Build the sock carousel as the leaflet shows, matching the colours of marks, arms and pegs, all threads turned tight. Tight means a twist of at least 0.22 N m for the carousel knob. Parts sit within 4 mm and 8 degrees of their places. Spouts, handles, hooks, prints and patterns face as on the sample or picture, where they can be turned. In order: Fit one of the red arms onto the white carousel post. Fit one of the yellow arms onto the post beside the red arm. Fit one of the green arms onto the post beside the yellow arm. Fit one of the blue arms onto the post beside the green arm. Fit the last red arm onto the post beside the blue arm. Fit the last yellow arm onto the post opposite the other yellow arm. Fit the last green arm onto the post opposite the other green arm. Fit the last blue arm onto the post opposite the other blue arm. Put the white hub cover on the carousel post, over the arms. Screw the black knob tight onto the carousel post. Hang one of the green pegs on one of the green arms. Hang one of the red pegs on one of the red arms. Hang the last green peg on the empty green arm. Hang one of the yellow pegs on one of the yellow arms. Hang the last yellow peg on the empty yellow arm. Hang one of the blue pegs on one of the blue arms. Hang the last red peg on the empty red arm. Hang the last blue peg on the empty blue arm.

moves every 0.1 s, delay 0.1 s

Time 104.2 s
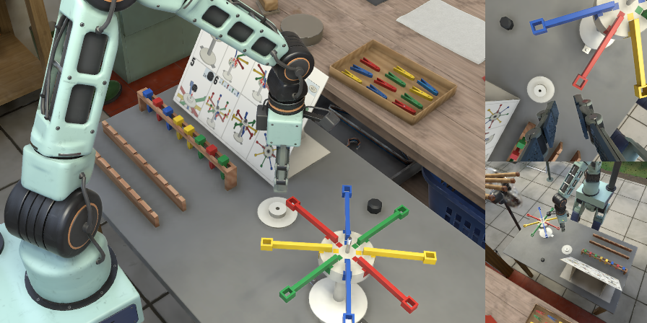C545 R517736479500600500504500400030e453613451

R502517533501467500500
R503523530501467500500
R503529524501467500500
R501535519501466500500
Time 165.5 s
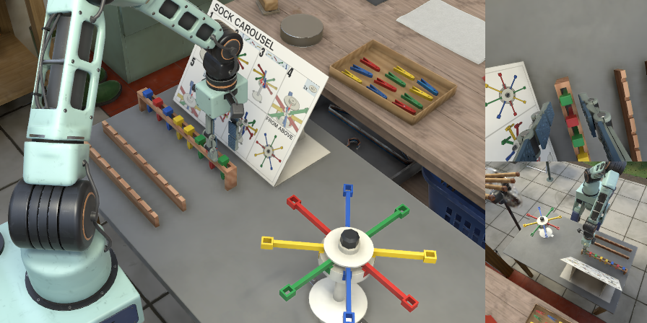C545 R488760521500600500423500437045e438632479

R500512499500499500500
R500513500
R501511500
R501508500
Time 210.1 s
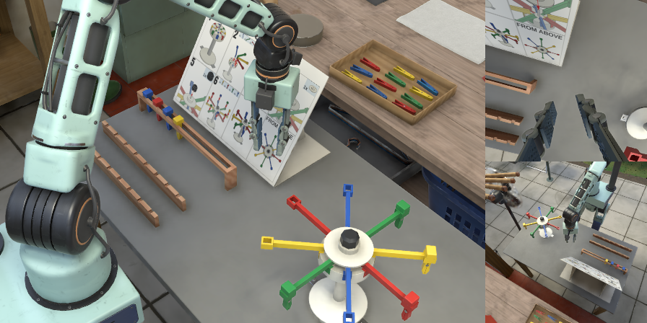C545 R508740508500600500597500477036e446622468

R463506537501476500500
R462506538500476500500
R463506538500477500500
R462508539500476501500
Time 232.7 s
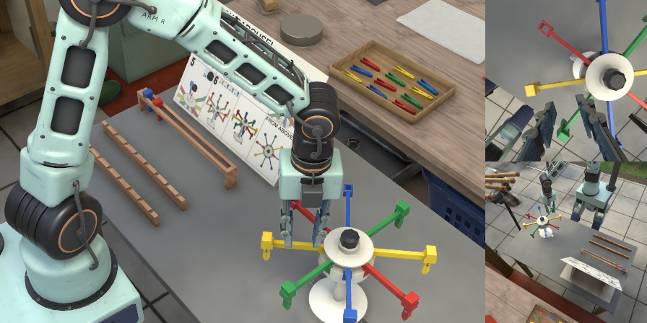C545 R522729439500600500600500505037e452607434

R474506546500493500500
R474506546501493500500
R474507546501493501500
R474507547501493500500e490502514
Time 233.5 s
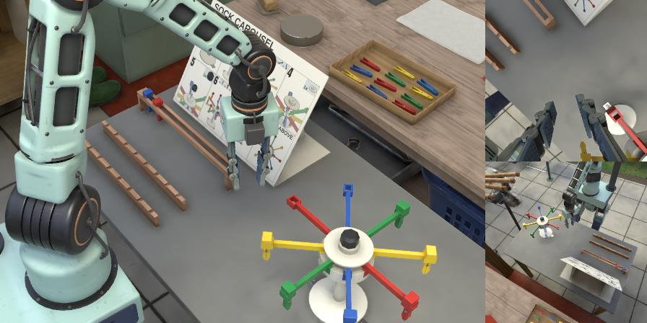C545 R499735480500600500597500525036e443608444

R474507546501493500500
R474506548501493500500
R475506547501493500500
R475507546500493500500e490511524
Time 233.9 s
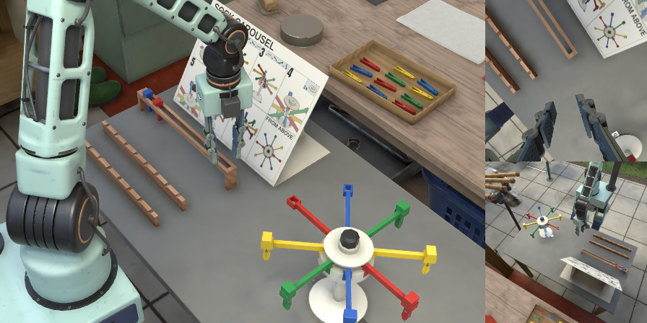C545 R487738500500600500593500536036e440611453

R474507545500493500500e489513525
R473507547501493500500e491514524
R474507547501493501500e492514523
R475506546501493501500
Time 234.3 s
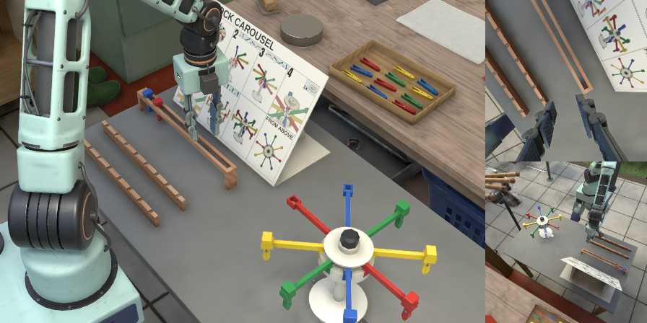C545 R475741521500600499589500545036e435618464

R475507546501493500500
R474507546501493500500
R475507547501493500500
R475507547501493500500
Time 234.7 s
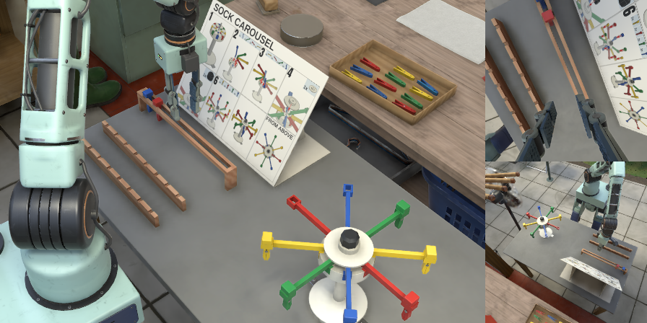C545 R464744541500600500584500555036e432626475

R474507547501493500500e490527525
R474509546501494500500e489530525
R475512545501495500500
R477517542501496500500
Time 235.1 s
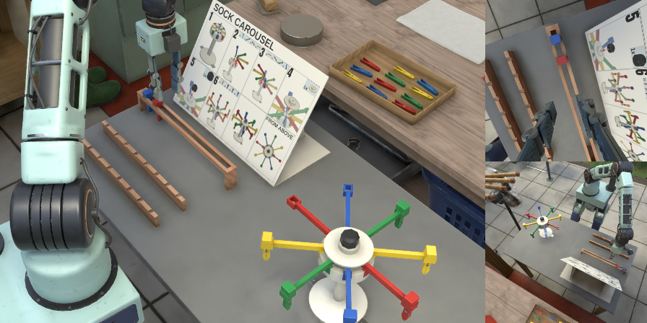C545 R452748562500600499578500562036e428640487

R481524534
R487529523501499500500
R494524512
R499517504
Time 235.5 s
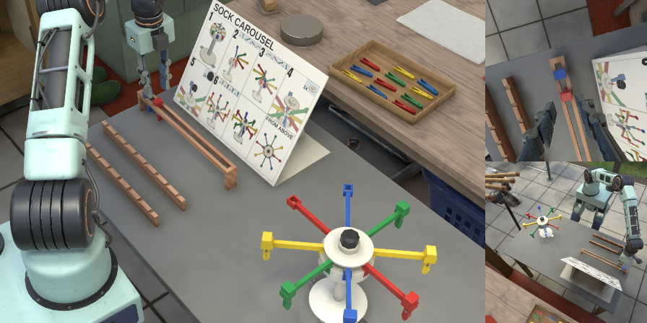C545 R445759573500600499577500564036e427654495

R501508500
hold
hold
hold
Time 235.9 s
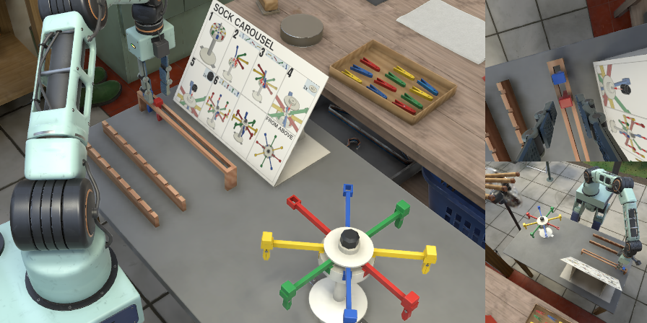C545 R446761573500600500577500564036e428654495

R500503500
R500506501
R500509500
R500510500
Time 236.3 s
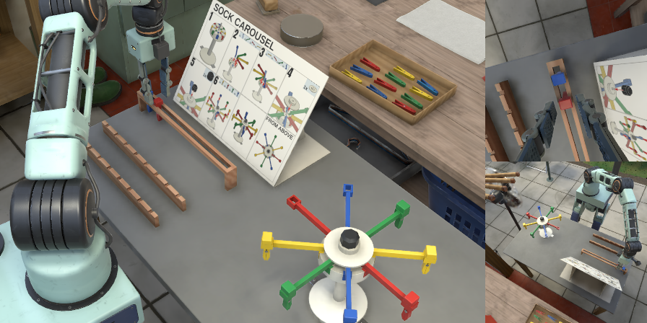C545 R446764573500600500577500564036e428656495

R500509500
R500507500
hold
hold
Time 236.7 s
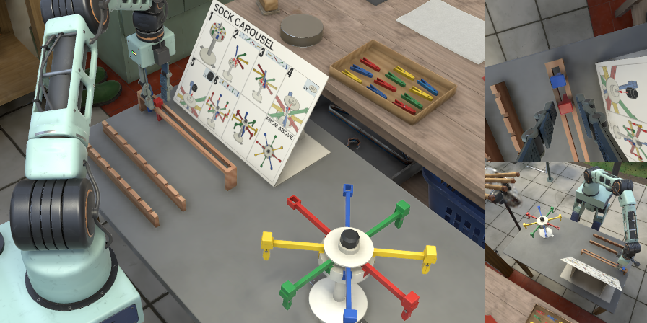C545 R446767573500600500577500564036e428657496

hold
R500500500500500500464
hold
hold
hold
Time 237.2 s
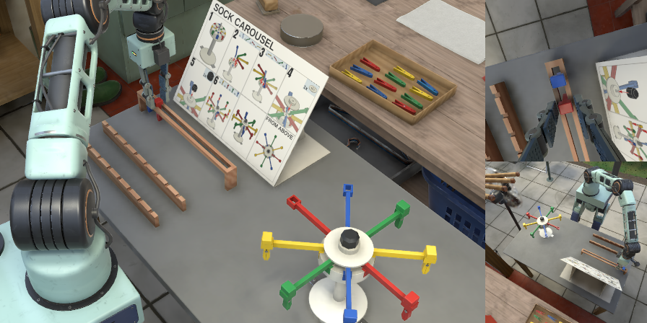C545 R446767573500600500577500564021e428657496

hold
hold
hold
hold
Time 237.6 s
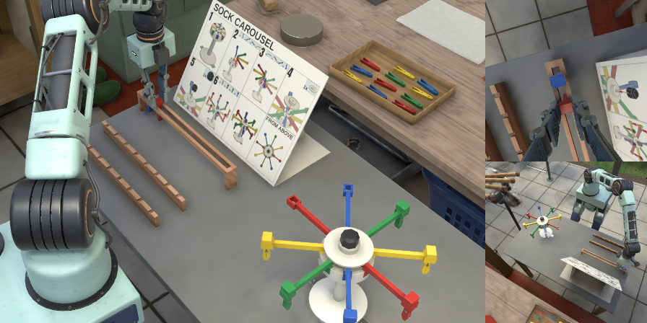C545 R446767573500600500577500564020e428657496

R500493501
R500485501
R500472500
R501460499
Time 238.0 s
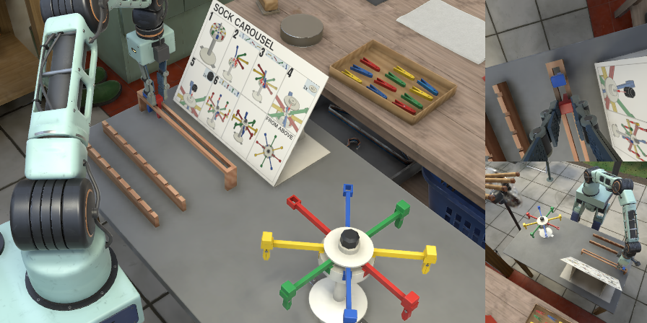C545 R446762573500600500577500564020e428654494

R502452498e497478489
R504450495e497476487
R508449487e501471483
R515453479e504468479
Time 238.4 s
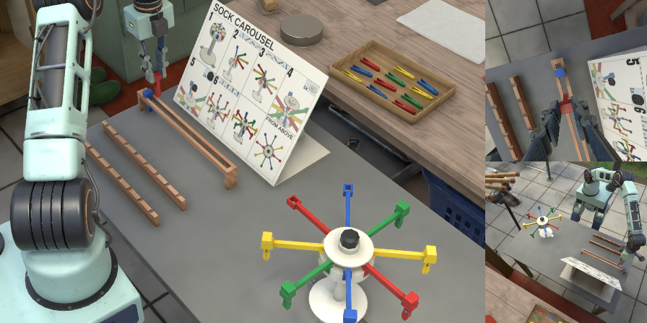C545 R447741571500600501577499564020e427642488

R520461472e506468477
R524467466e507467474
R528475461e508470472
R529481460e508474473
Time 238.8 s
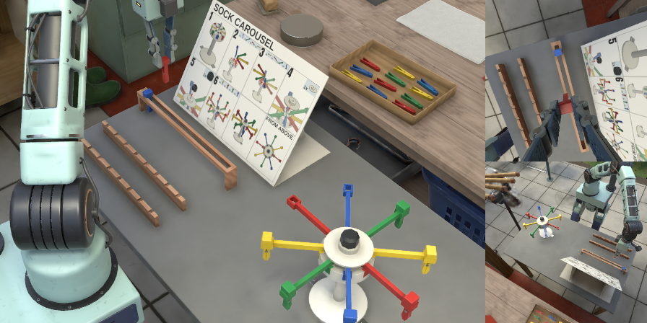C545 R456724558500600501577499564020e430627476

R531486458e509476473
R530489457e509479474
R532492456e509481474
R531493456e509483475
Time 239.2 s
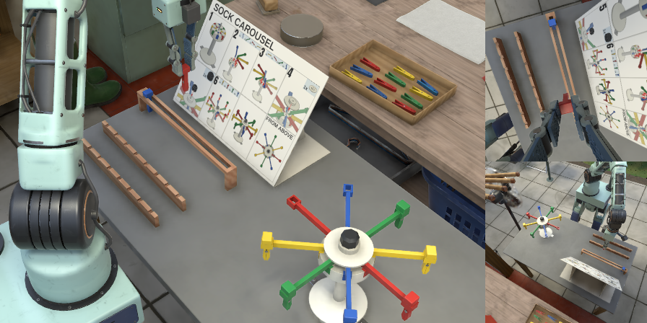C545 R470719539500600501577499564020e434617463

R532494456e509485476
R531494456e509487477
R531494456e509489477
R532494456e508491478
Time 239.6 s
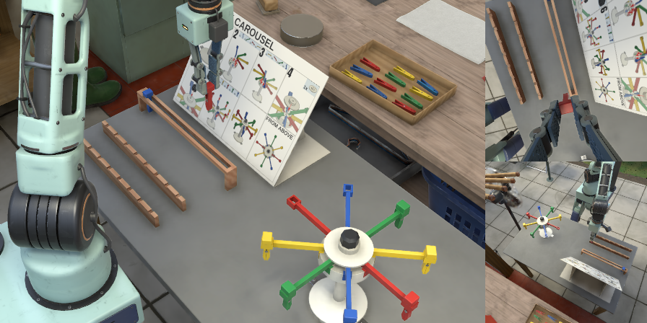C545 R484716520500600501577499564020e438611452

R532494456e508492480
R531494457e507493482
R531494456
R531494456
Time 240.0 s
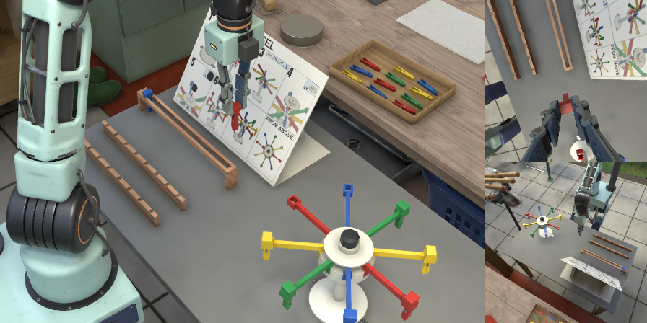C545 R498713501500600501577499564020e441607443

R532494456
R531494457500500501500
R530494457
R530495458
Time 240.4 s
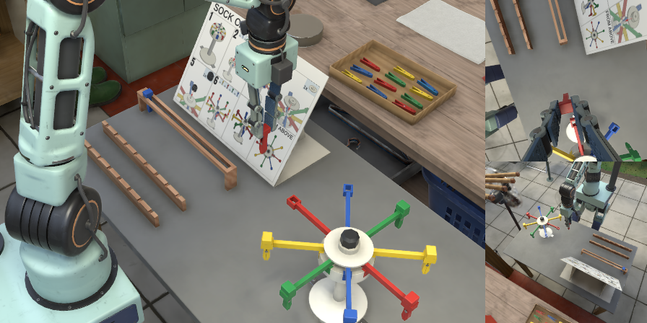C545 R512711482499600501577500564020e445606437

R526500465
R519506474
R511511485
R504512494
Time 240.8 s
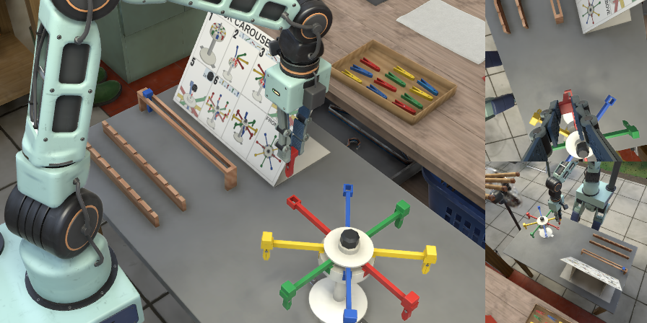C545 R522712468499600501577500564020e449607436

R500508500
hold
hold
hold
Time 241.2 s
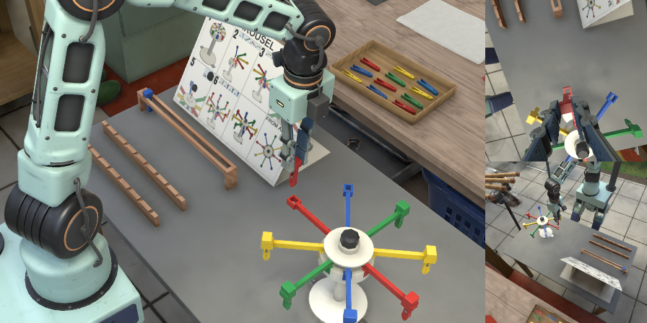C545 R523714467500600500577500564020e449607437

R501503499
R502508499e502502507
R503511498
R503513499
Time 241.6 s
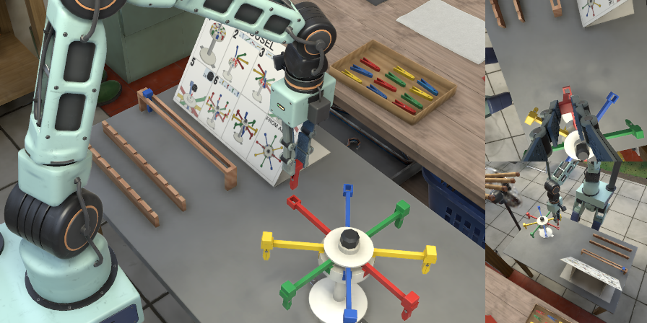C545 R523717467499600500577500564020e450608439

R502514498
R501513499
R500514500500501499500
R500515500
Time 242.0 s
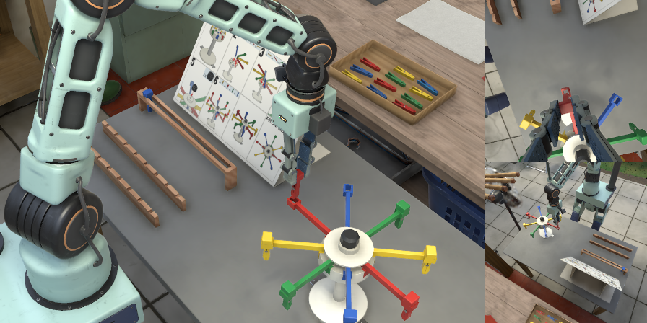C545 R524724466500600500577500564020e453609441

R500518500
R500521500
R500523500
R500520500
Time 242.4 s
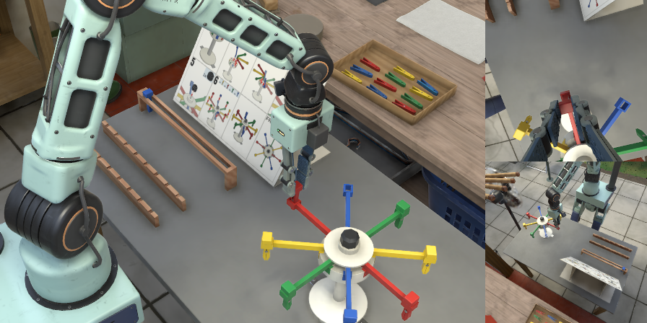C545 R524732466500600500577500564020e456611445

R500515500500501500500
R500509500
R500504500
hold
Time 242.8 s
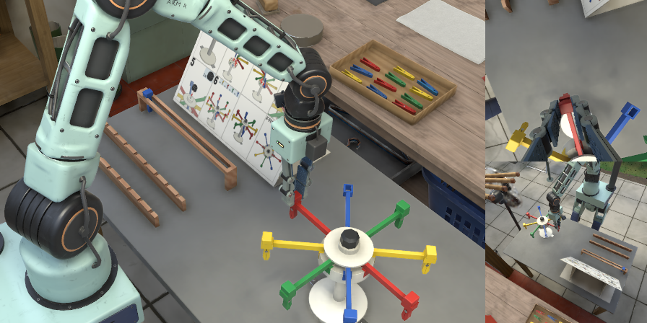C545 R524737467500600500578500563020e458613447

hold
R500500500500500500516
hold
hold
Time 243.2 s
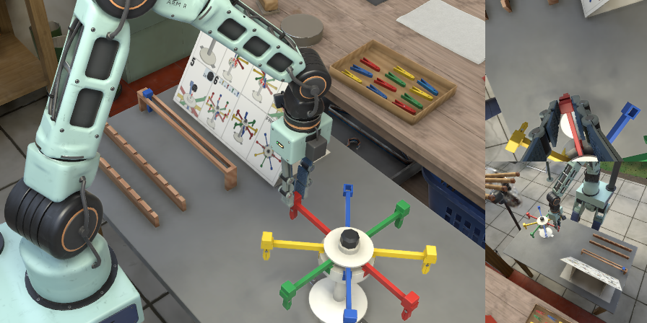C545 R524737466500600500578500563033e458613447

hold
R500496500
R500490500
R497484504
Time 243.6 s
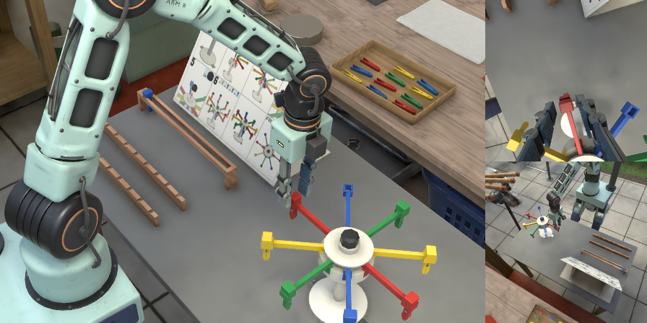C545 R524735466500600500578500563036e457612446

R492481512
R484486523e484496501
R475495534e484499508
R469503542
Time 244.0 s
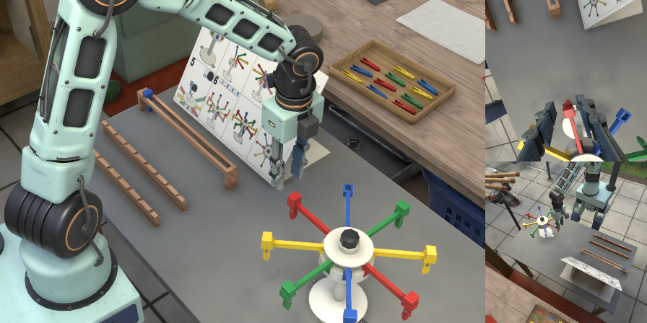C545 R517729476500600500578500563036e451610446

R468507544500499500500
R469508543
R467508545
R468508544
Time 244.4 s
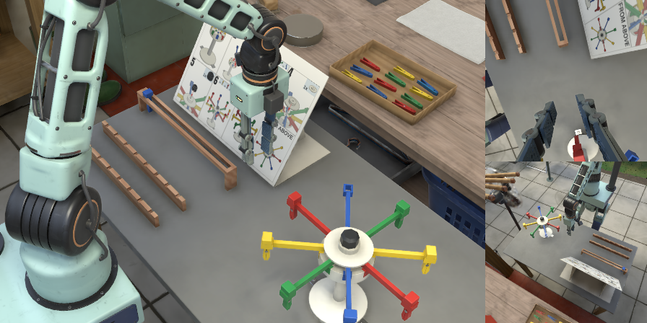C545 R503733495500600500577500564036e446612452

R468508545e487509521
R468508544
R467508545
R468508543
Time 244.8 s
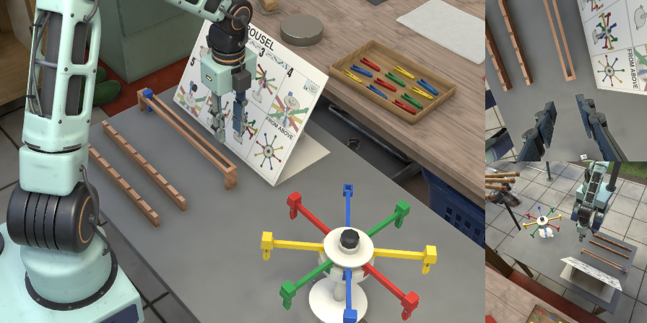C545 R488736515500600500577500564036e440616461

R469508543
R469508544
R468508544500499500500e485518524
R467508544
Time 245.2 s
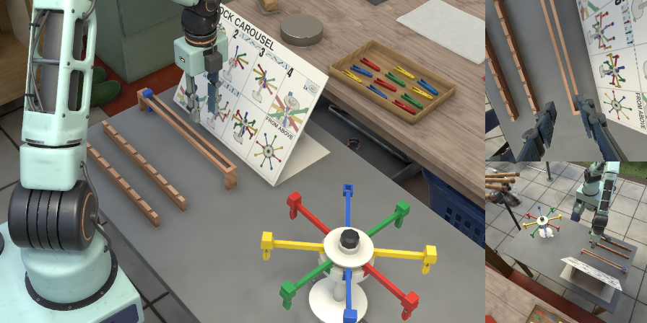C545 R474740534500600499577501564036e435623471

R468508544
R468508545
R468509545
R467509545e487528524
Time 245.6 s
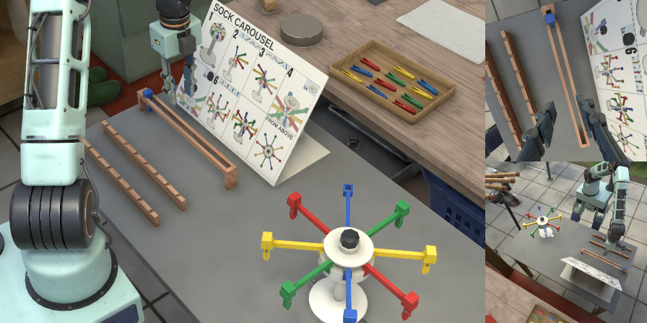C545 R459743554500600499577501564036e430634482

R469509543e487530523
R469512544
R469516544
R473522538
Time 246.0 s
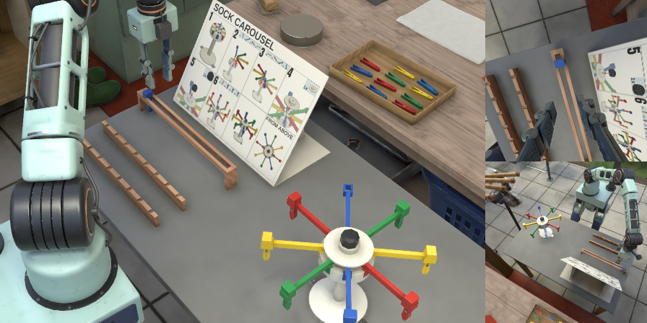C545 R445749573500600499577501564036e425650493

R480528528
R488528518
R495523508
R500513502
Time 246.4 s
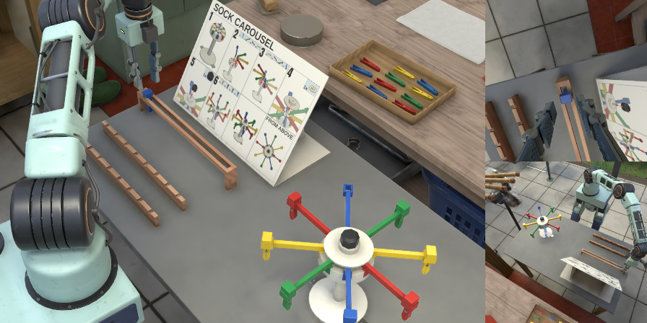C545 R439760581500600499577501564036e425664499

R501505500
hold
hold
R500502500
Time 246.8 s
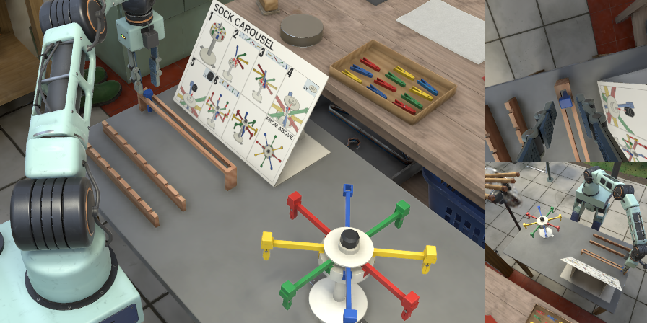C545 R439761581499600500577501564037e425665499

R500506500
R500510499
R500511500
R500509500
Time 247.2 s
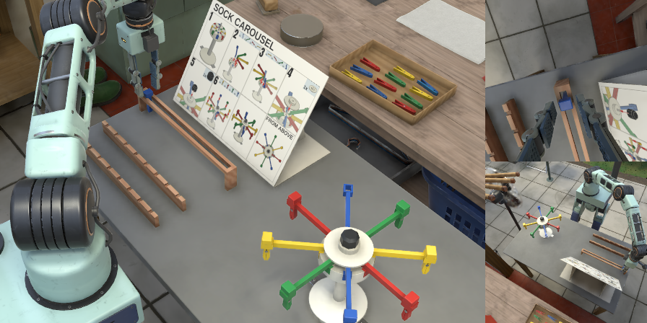C545 R439765581499600500577500564036e425666499

R500506500
R500503500
hold
hold
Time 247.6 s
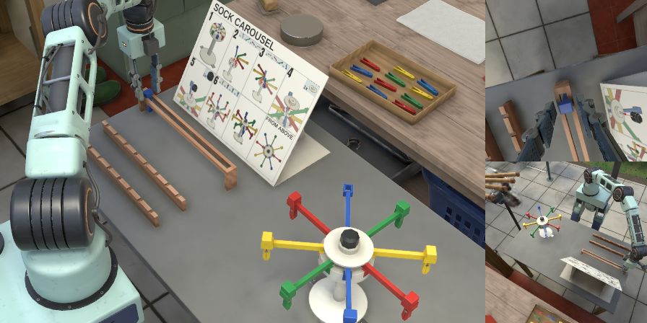C545 R439766581499600500577500564036e425667499

R500500500500500499464
hold
R500500500500500500500
hold
hold
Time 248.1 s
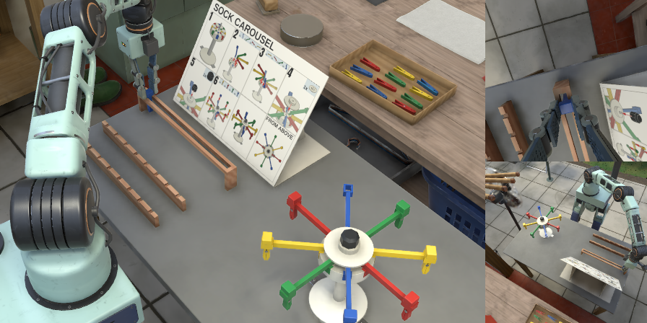C545 R439766581500600500577500564021e425667500

hold
hold
hold
R500494500
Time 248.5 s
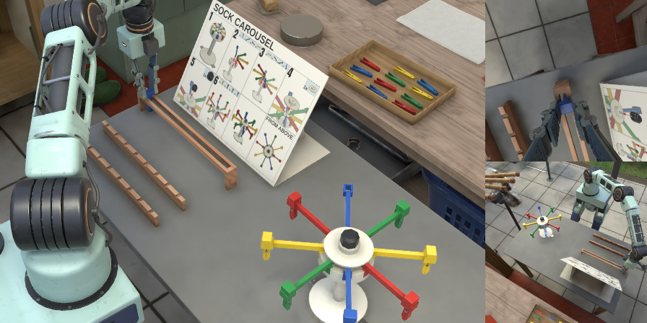C545 R439766581500600500577500564020e425667499

R500486500
R500472500
R500461499
R502452498e497477491
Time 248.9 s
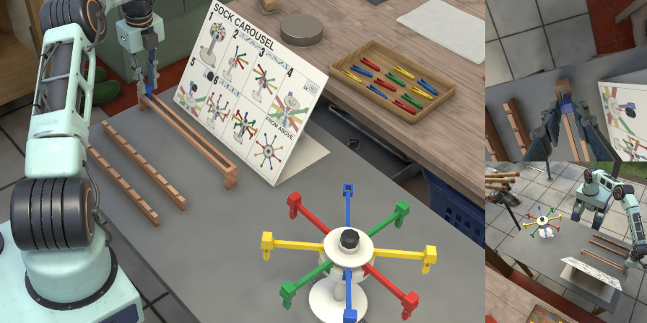C545 R439758581500600500577500564020e425661498

R505449495500501500500
R510449490500503500500
R518454483499504500500
R525459476499506500500
